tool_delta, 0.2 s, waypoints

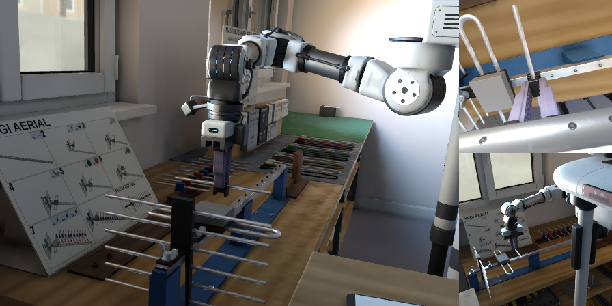R -1 239 856, 1 100 0, 34 -1 94, 13. Base. Camera 410, 1 21 98, 100 -6 0

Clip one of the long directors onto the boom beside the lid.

R488486511500500500487 B500500500
